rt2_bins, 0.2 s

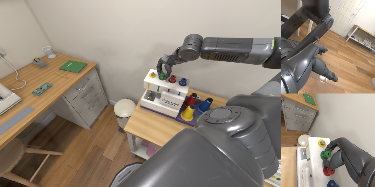R 359 -437 1023, -1 0 -100, 99 -15 -1, 33, tips 14 23 124, 24 71 126, 6 71 125, -10 41 61, -22 39 55. L -84 334 539, -77 44 -47, 51 86 -3, 96, tips 15 12 123, 21 -106 124, 4 -106 125, -13 -107 122, -28 -104 102. Base. Head -37 49. Camera 57 -49 1419, 51 -40 -76, -61 -80 1

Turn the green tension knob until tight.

0 129 127 128 127 126 180 168 128 128 128 128 128 128 128 128 128 128 128 129 128 127 128 128 128 128 128 128 128 0 128 128 128 128 128 128 128 128 128 128 128 128 128 128 128 128 128 128 128 128
